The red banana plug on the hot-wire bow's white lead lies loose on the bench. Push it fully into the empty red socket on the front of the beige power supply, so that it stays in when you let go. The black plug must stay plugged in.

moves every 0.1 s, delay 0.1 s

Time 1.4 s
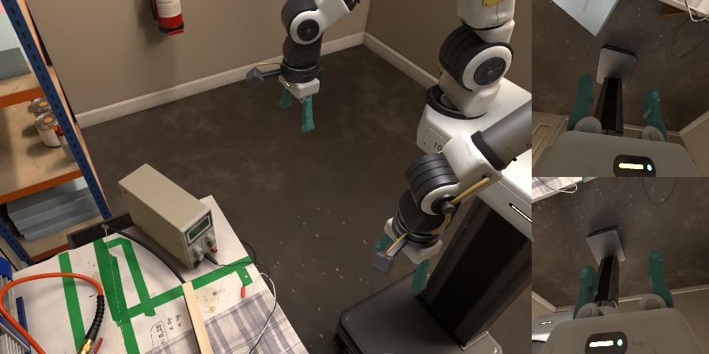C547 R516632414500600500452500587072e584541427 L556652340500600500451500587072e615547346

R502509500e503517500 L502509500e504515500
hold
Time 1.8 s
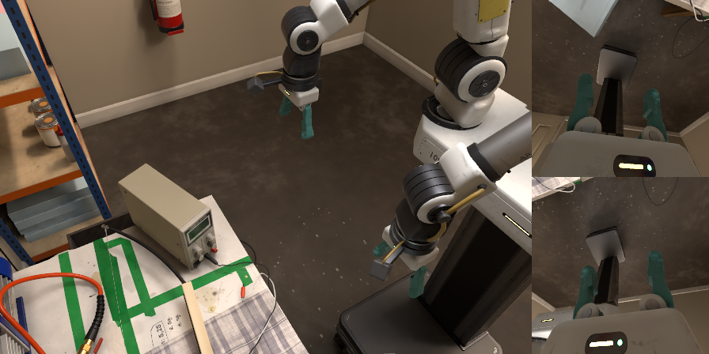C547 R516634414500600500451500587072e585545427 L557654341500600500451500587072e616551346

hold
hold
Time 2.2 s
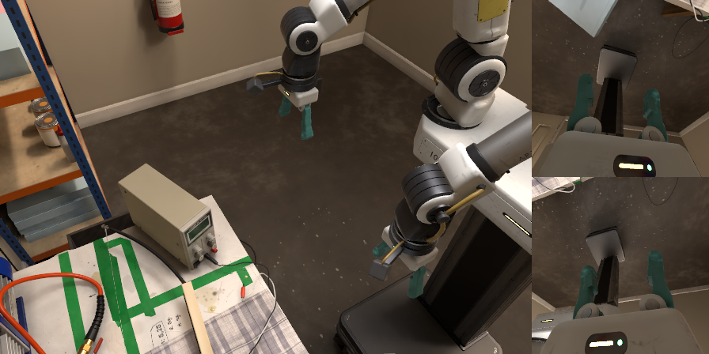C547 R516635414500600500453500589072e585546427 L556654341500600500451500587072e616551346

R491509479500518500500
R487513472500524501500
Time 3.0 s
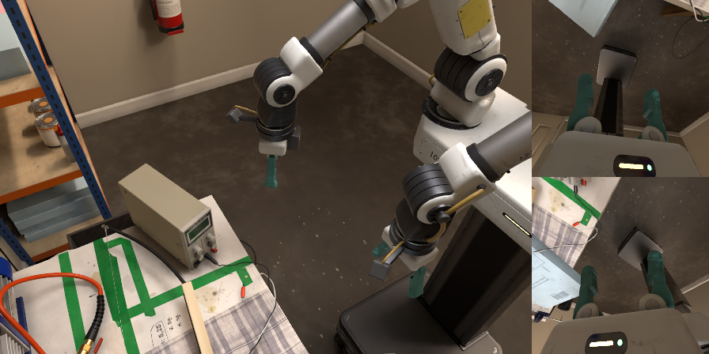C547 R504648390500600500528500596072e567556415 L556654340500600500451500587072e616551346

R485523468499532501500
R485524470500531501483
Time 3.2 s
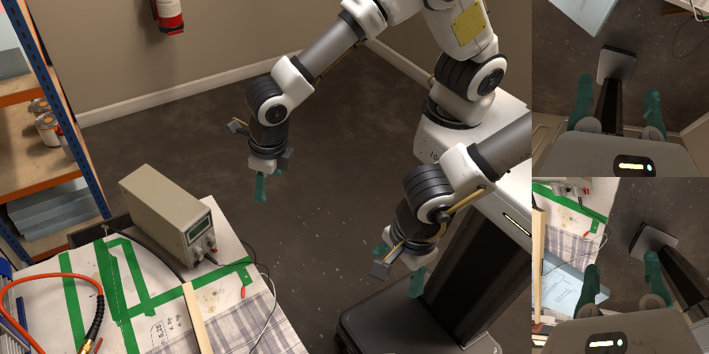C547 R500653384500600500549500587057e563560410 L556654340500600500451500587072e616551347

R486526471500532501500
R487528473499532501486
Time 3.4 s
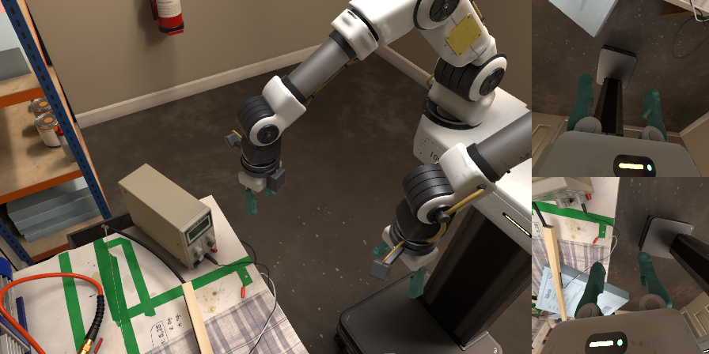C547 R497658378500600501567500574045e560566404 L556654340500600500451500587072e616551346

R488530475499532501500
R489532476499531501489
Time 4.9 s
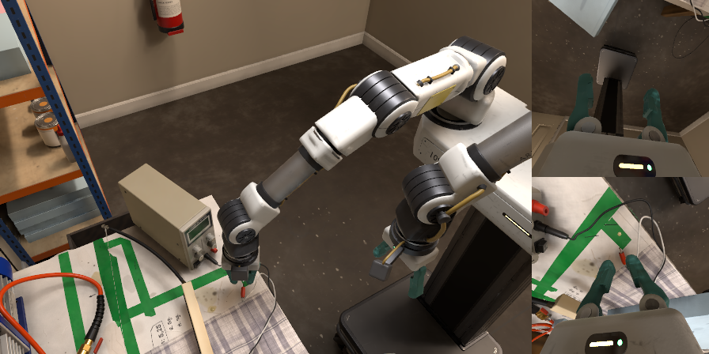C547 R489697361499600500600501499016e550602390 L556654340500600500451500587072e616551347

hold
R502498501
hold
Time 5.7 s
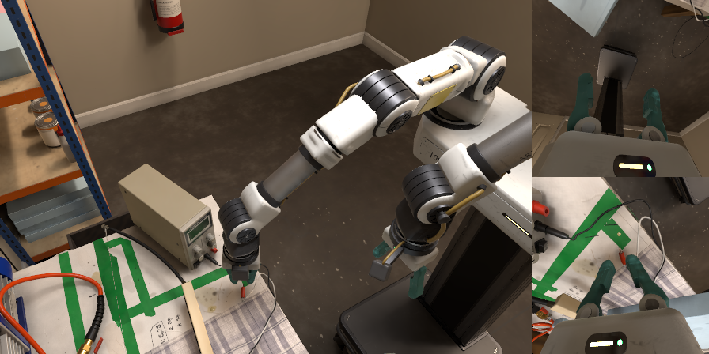C547 R489697361499600500600501499016e550603390 L556654340500600500451500587072e616551347

R501516502500501499500
R501517502500501499500
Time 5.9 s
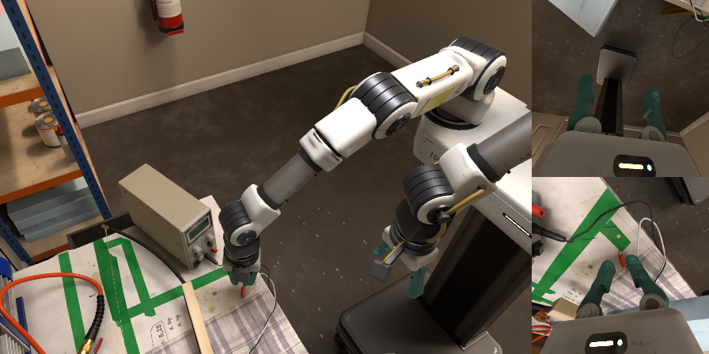C547 R489700362500600500600500498016e549606390 L556654340500600500451500587072e616551347

R501515501
R501510501
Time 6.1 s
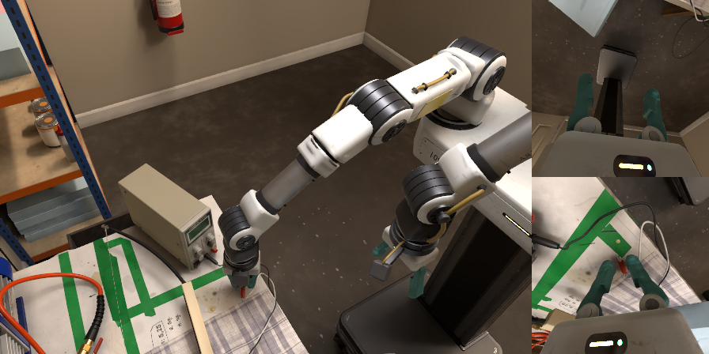C547 R489704362500600500600500498016e548609391 L556654340500600500451500587072e616551347

R501506500
hold
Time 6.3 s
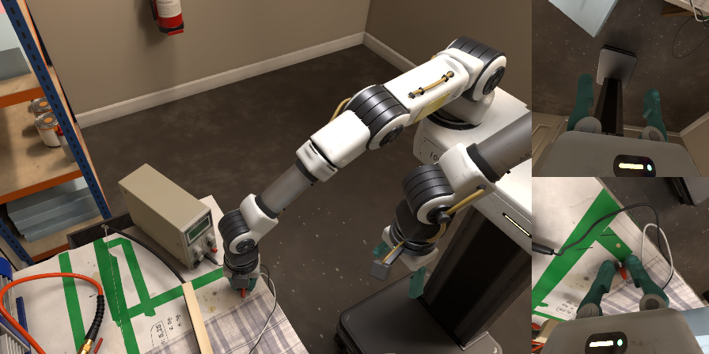C547 R489706362500600500600500498016e548610391 L556654340500600500451500587072e616551347

hold
hold
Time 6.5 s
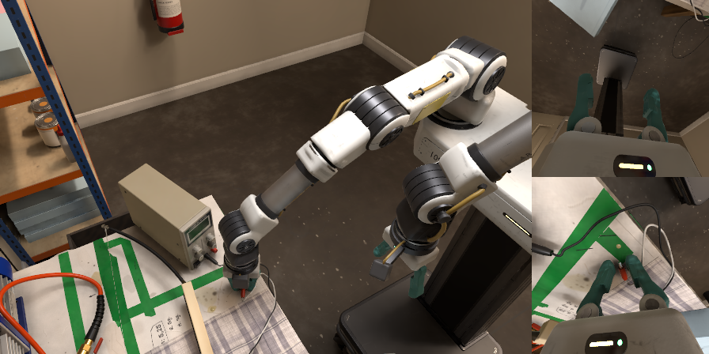C547 R489706362500600500600500498016e548611391 L557654341500600500451500587072e616551346

R502501496
R502500492
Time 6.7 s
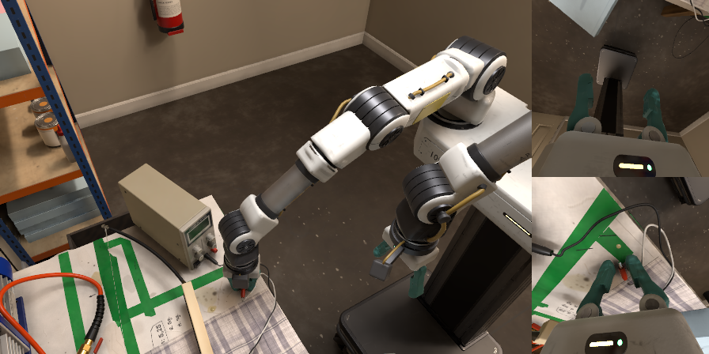C547 R489706362500600500600500498016e548611391 L557654340500600500451500587072e616551346

R501500489
R501501490
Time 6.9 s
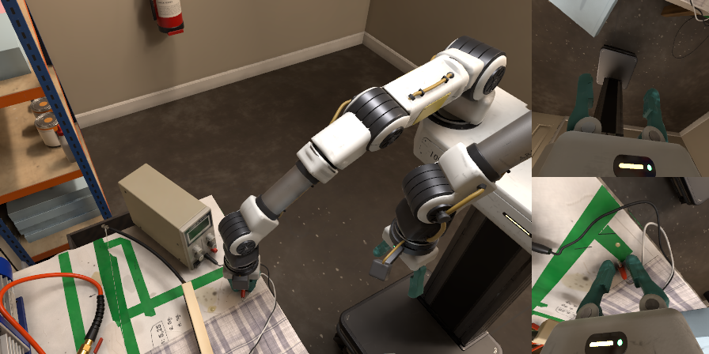C547 R489706360500600500600500498016e549612390 L556654341500600500451500587072e616551346

R503501489500499499500e497512505
R502501489499499500492e493510510
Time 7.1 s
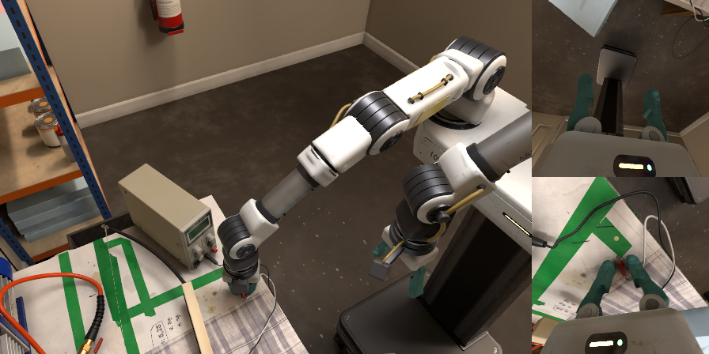C547 R489706359500600501600500498016e548614391 L556654341500600500451500587072e616551347

R500501492499500500484e495510509
R500501495e498507505
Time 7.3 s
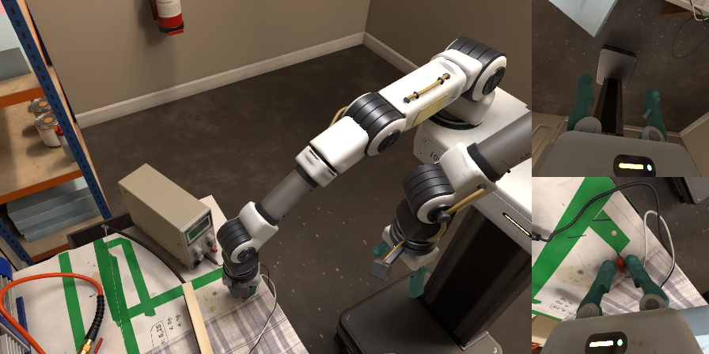C547 R489706357500600501600500498016e547616393 L557654341500600500451500587072e616551346

hold
hold
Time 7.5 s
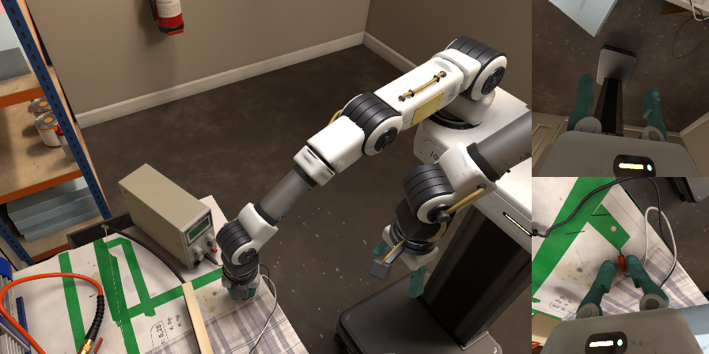C547 R489706356500600500600500498013e547616393 L557654341500600500451500587072e616551346

hold
R502500500
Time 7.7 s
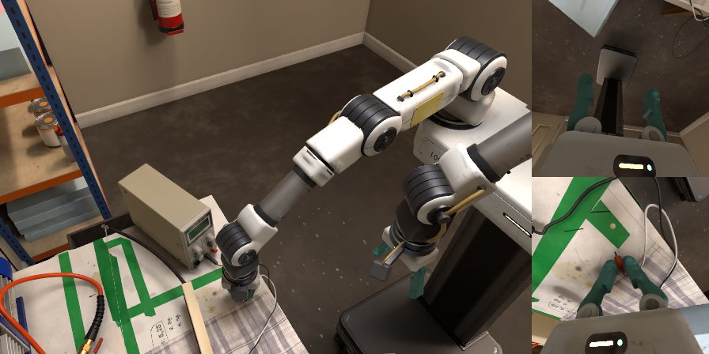C547 R489706356500600500600500498007e547616393 L556654340500600500451500587072e616551346

hold
hold
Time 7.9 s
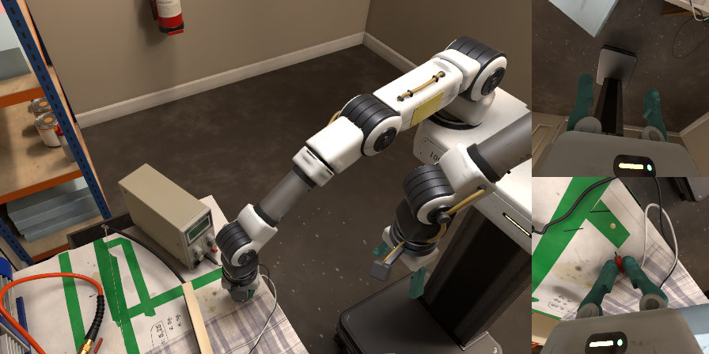C547 R489706356500600500600500498007e547616393 L556654340500600500451500587072e616551346

hold
R502497501 L494498499499502502500
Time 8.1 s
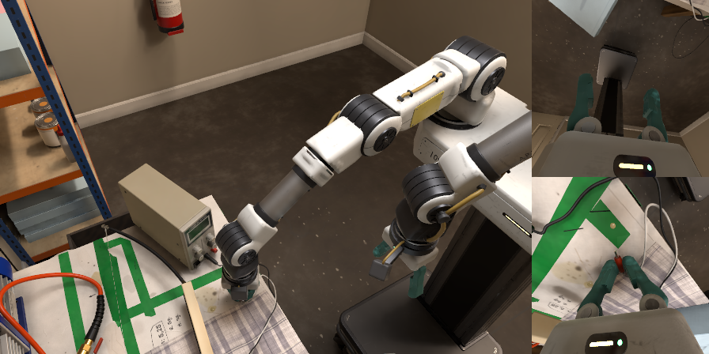C547 R489706356500600500600500498007e547616393 L556654340500600500451500587072e616551346

R502493501 L486497499498505505495
R500490502499498502500 L475496500497509509500
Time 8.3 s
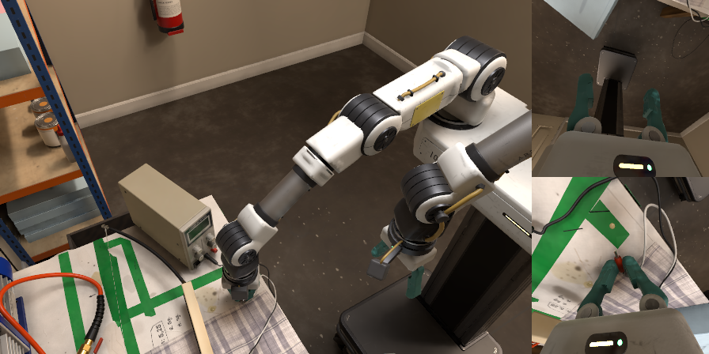C547 R489705356500600500600500498007e547615393 L554654340497600499454500589072e615551347

R500488502499497503500 L468495501496512511485
R501489503498495505500 L463494502495513513500
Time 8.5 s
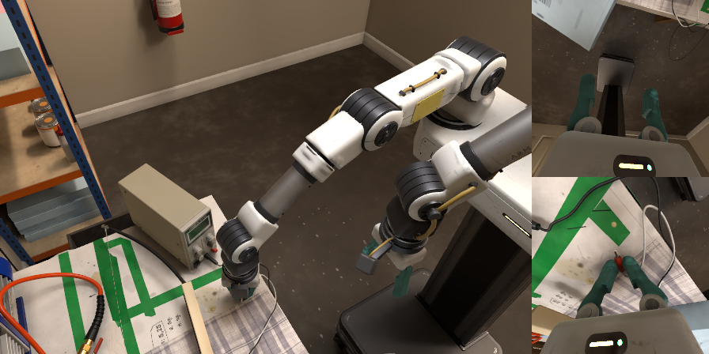C547 R488703356498600499600502500007e547611393 L547653340490599497462499592057e614552347

R501490504497493507500 L462494502495513513489
R501491505496491508500 L462494504495514514500
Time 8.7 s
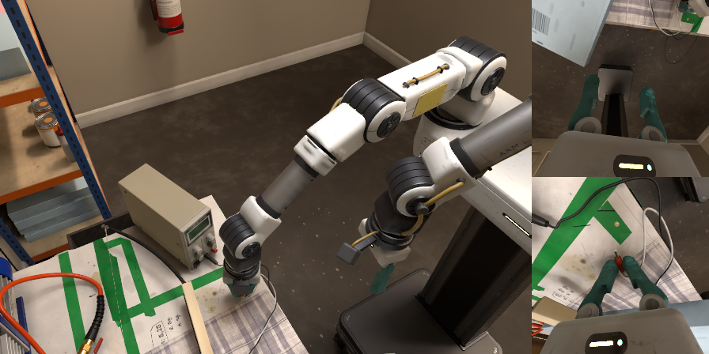C547 R488701357494600497600507505007e547605393 L539652341481598495470499595046e612553347

R500490506496490509500 L461494506495514514487
R500491506496489509500 L461495508495514514500
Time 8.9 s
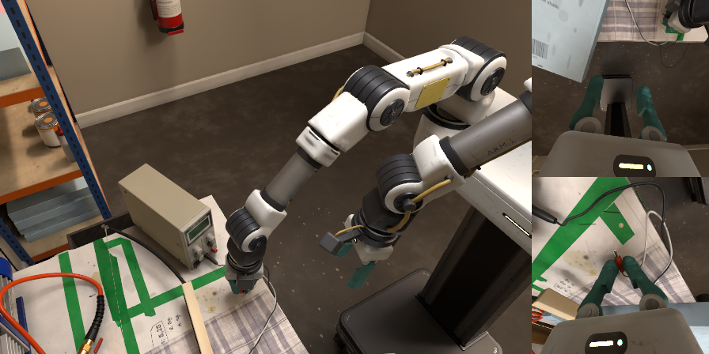C547 R488700358488599493598513511007e547599394 L531651342471596494480500598033e609554347

R499491507496489510500 L462496509495514514487
R499493508496489510500 L463496510495514514500
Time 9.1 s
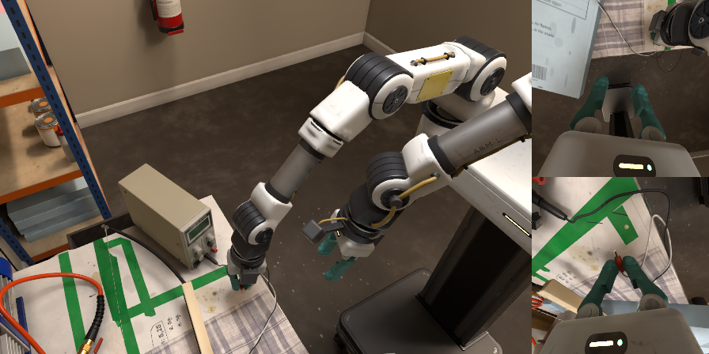C547 R488698359482598489596520519007e547595396 L523650343463593494490502599021e607556347

R499494509495489510500 L463495511495514514489
R498496510495489509500 L463496513495514514500
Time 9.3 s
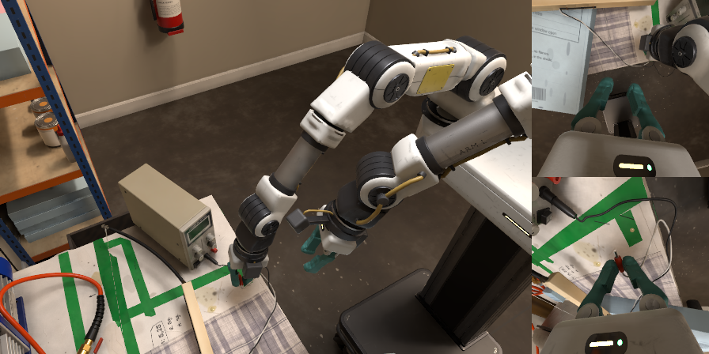C547 R487697361476596484593528525007e547591398 L515650346454589495499505600010e604558347

R497496510495489509500 L464497514495514514496
R497497509495490510500 L464498515495513514500
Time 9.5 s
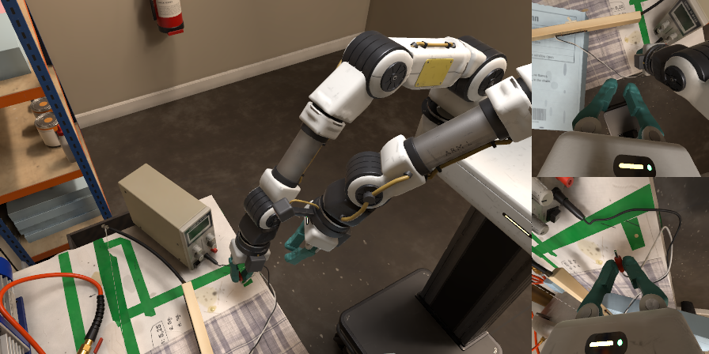C547 R487696363471593479588534532007e546589402 L508649348446584497508509599002e601561348

R498499509495490510500 L465498517495513514495
R498500510496489510500 L466498518495514514500
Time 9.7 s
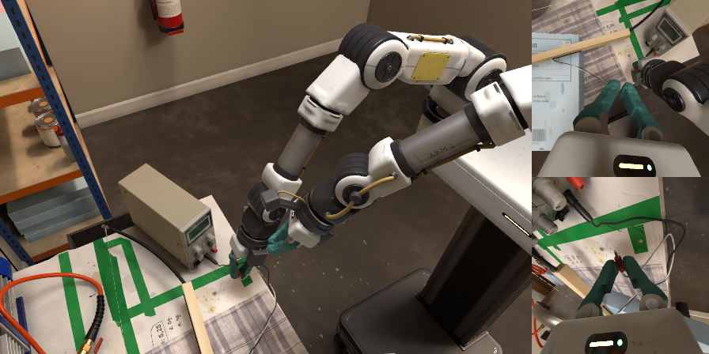C547 R486696365466590474583542536007e545588406 L500649352438578499516514598000e597564349

R497500510496489510500 L467499519495514514500
R497501509495489510500 L467500520496514514500
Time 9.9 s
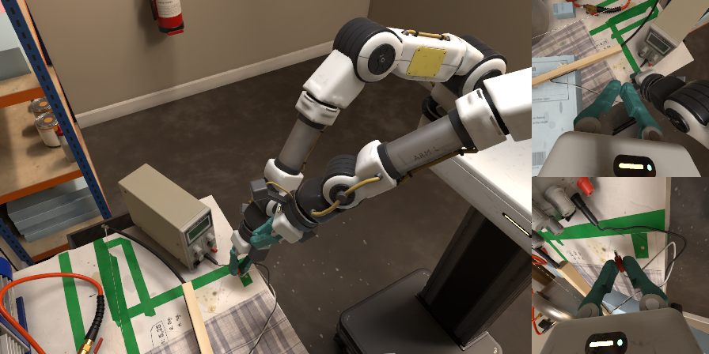C547 R485696367462587469577548542007e543588410 L493649355431573503524519595000e594568349

R498502509495489510500 L468501521496514513500
R497502509495489510500 L469502521495514513500
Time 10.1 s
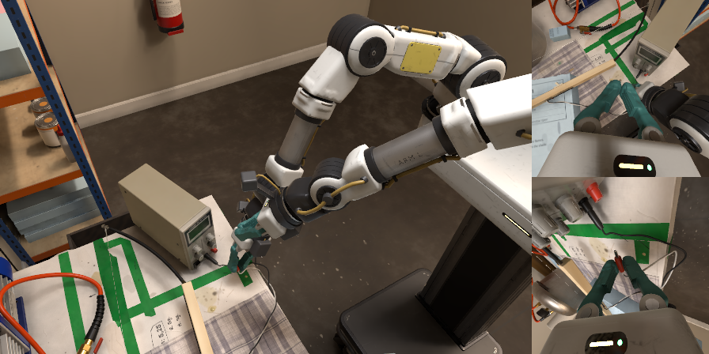C547 R484697369459583463570555545007e541589416 L486650360426567508532524592000e591572349

R497503508495489510500 L469503523495513513500
R497503507495490509500 L467506528497509509500
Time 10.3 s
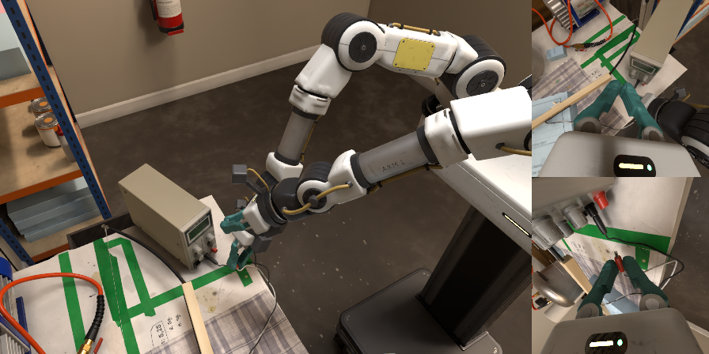C547 R483698370456579457562561549007e539591422 L479651364421561513538530588000e587578349

R498503507496491508500 L465511534499504505500
R498503506496492508500 L468516536
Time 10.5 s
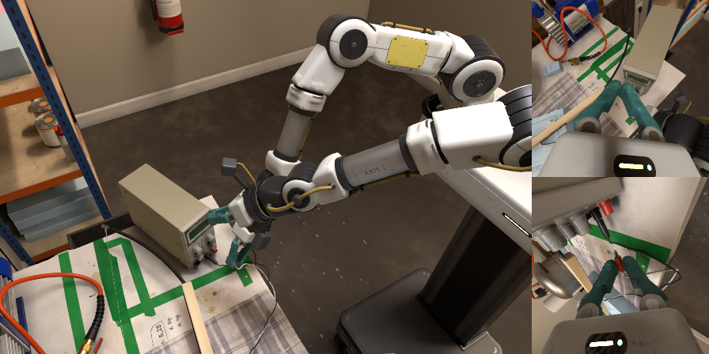C547 R483698372455575452555566551007e537594428 L472653371420558515540533586000e583587352

R498503506496492507500 L475519535
R498503505497494505500e497517520 L486520528
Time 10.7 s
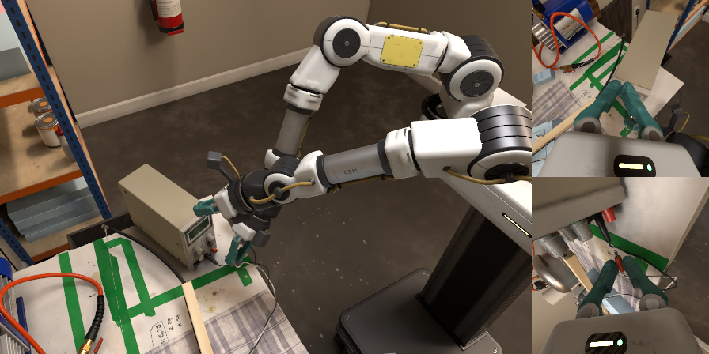C547 R482699373454571447549570552007e537597433 L466657379420558515540533586000e580598356

R498503505498495504500e498515515 L495520520
R496504505 L500517510
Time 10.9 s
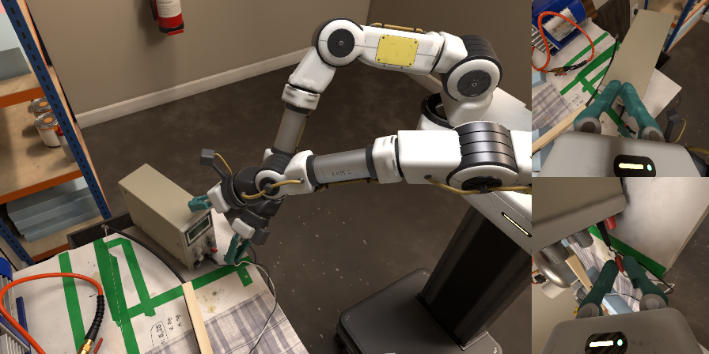C547 R481700374454569445545572552007e536600436 L464661383420558515540533586000e579606360

R494504507 L501515503
R495503506 L501511501
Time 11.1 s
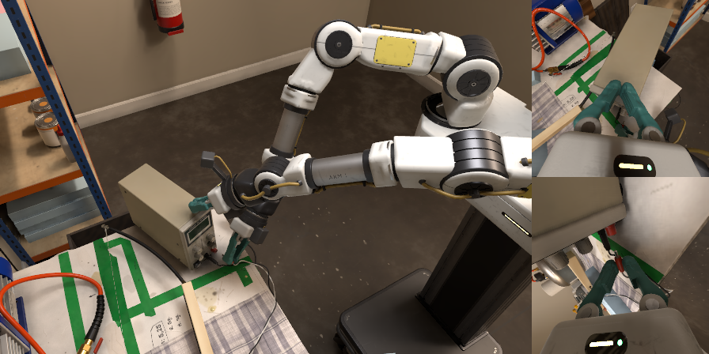C547 R480701375454569444544573553007e536602438 L464664384420558515539533586000e579611361

R497502504 L500509500
R499500501500500501500 L501507500
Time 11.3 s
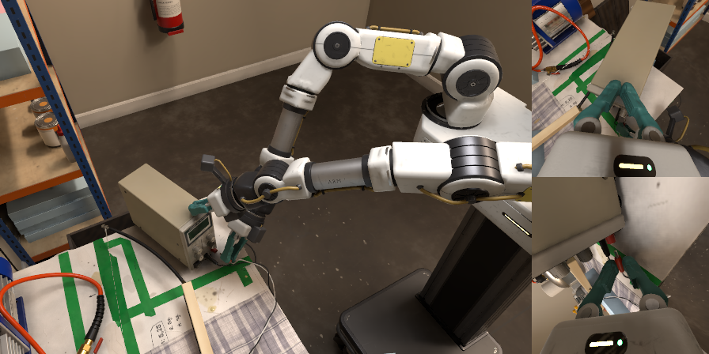C547 R479702376454569444544573553007e536604440 L463665384419557515539533586000e579614361

L501508500
hold
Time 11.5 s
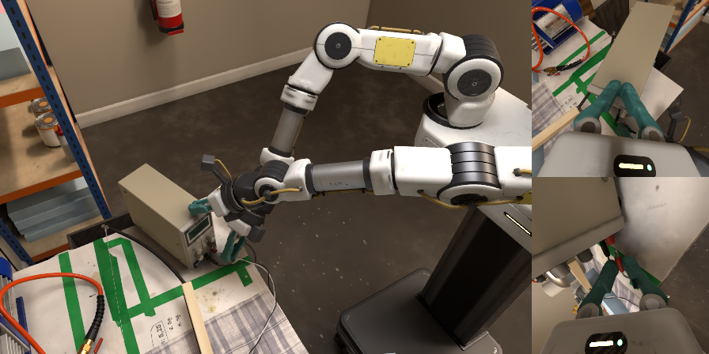C547 R479702377453568444544573553007e536604440 L463665384419557515539533586000e579616362

hold
R500500500
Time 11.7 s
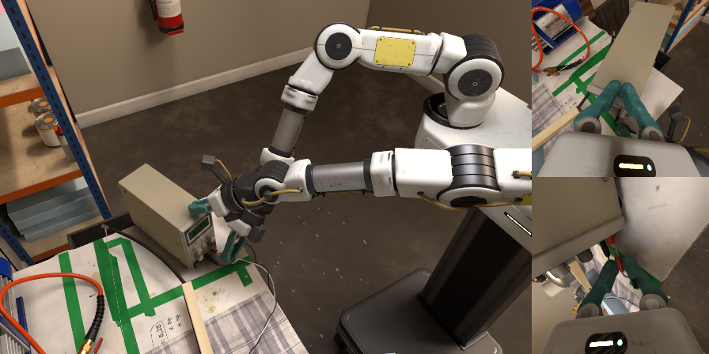C547 R479702377453568444544573553007e536604440 L463665384419557515539533586000e580617362

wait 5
R498501499
hold
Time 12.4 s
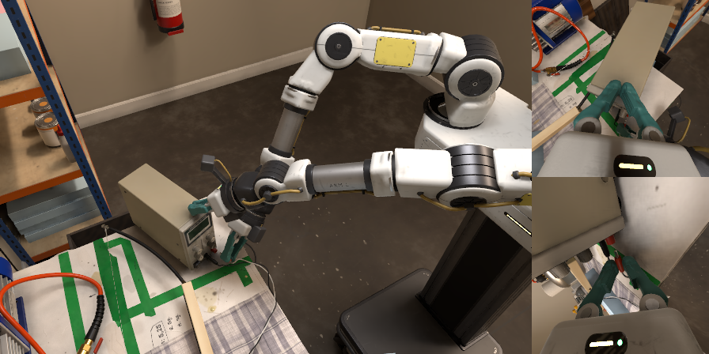C547 R479702377453568444544573553007e536605440 L463665384419557515539533586000e579617362

hold
hold
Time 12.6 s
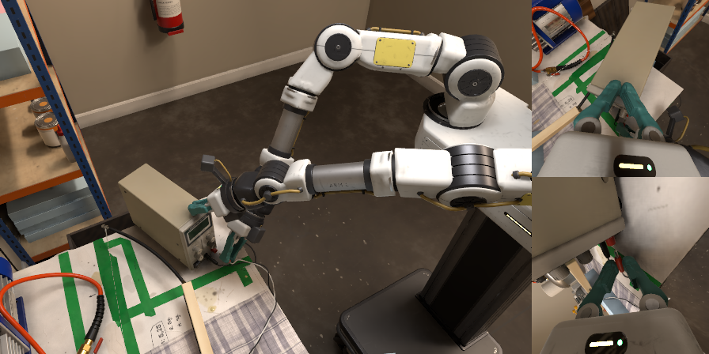C547 R478702376453568444544573553007e536605440 L463665384419557515539533586000e579617362

R498500500
R495500500
R495499501500499499500
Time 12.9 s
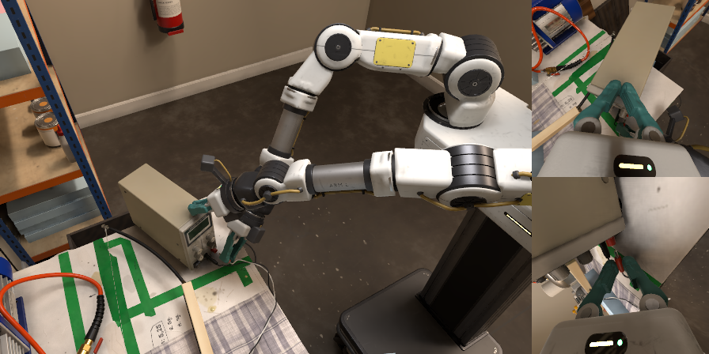C547 R478702376453568444544573553007e536606440 L463665384419557515539533586000e579616362

R496499503
R496500503499500500500
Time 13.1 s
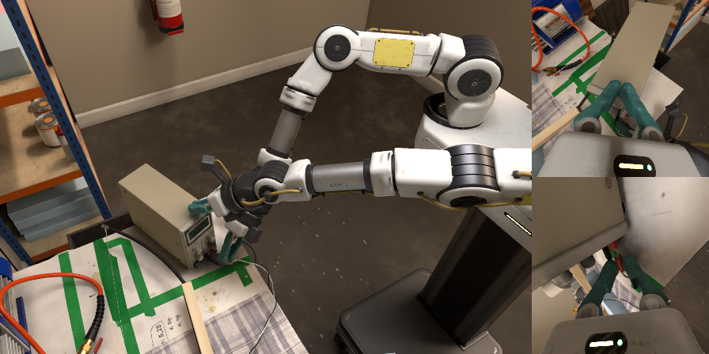C547 R477702377454569444544573553007e536607442 L463665384419557515539533586000e579616362

R495500503
R496500503
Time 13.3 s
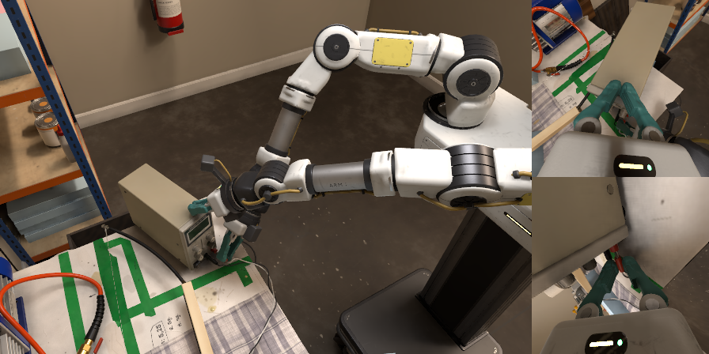C547 R476702377454568443544573552007e537608443 L463665384419557515539533586000e579616362

hold
R497500503
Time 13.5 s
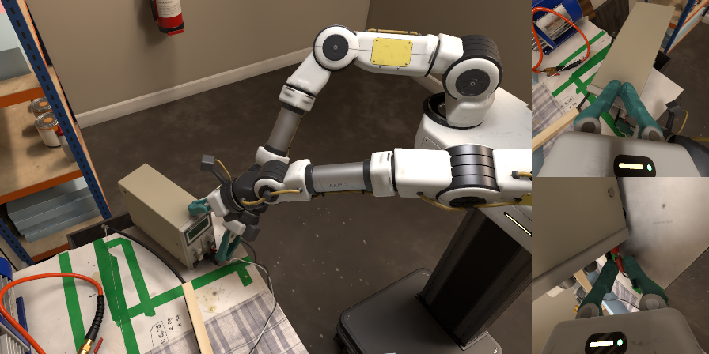C547 R476702377454568443544573552007e537609444 L463665384419556515539533586000e580617362

L502508499
hold
hold
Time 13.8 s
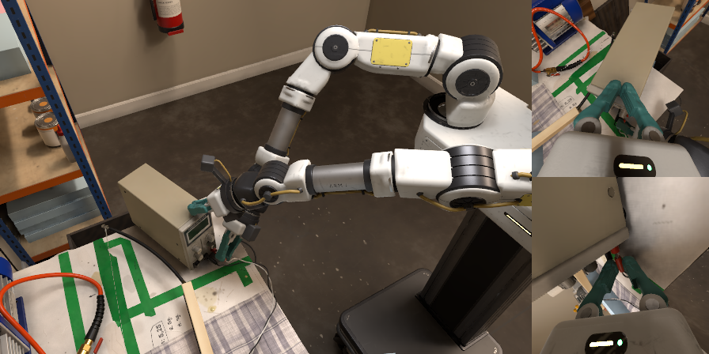C547 R476702377454568443544573552007e537609444 L463665384419556515539533586000e580617362

R500500500
R502500499
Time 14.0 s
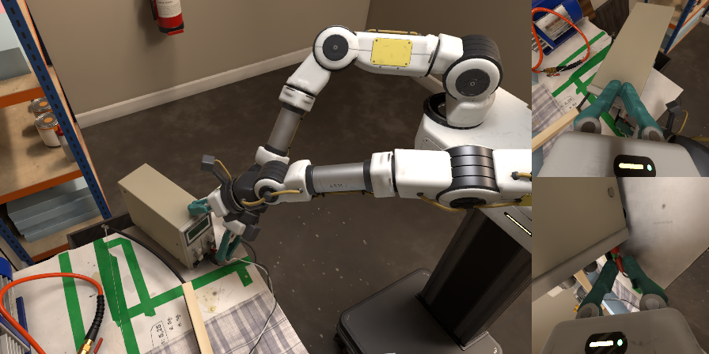C547 R476702377454568443544573552007e537608444 L463665384419556515539533586000e580617362

R503499499
R502499500
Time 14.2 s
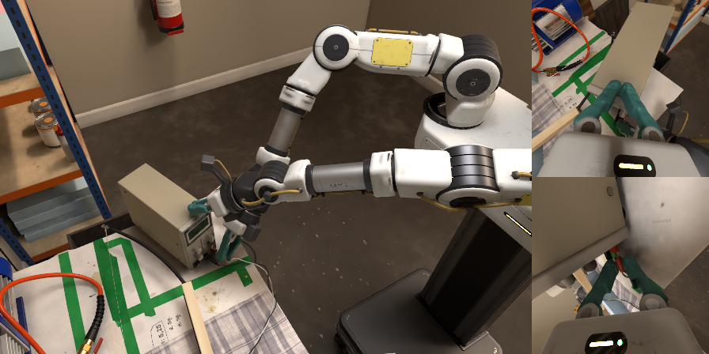C547 R477702377453568443544573552007e536607443 L463665384419556515539533586000e579617362

R499498501
R497499503
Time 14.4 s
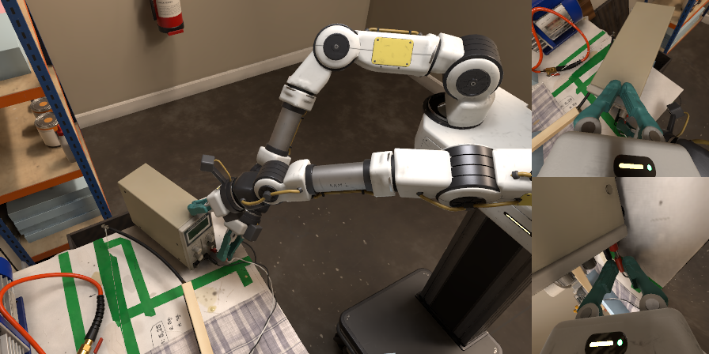C547 R477702378453568443544573552007e537607443 L463665384419556515539533586000e579617362

R497500503 L502508500
R497500502
